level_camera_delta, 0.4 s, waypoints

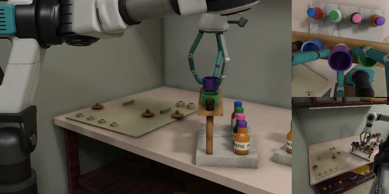R 183 256 1119, -2 100 6, -54 4 -84, 43, tips 0 -28 199, 24 14 199, -24 14 199. Base. Camera 467, -1 26 97, 100 3 0

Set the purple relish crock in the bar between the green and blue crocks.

R500511500500502500486t500511497i484492495m517492495 B500500500
